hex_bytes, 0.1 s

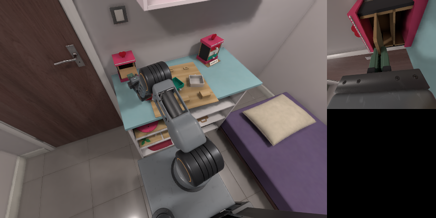R -220 631 684, -55 0 83, 1 100 0, 4. Base. Camera 1536, 0 83 56, 100 0 0

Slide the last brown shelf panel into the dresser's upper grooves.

80980081B800800800FCD800800800
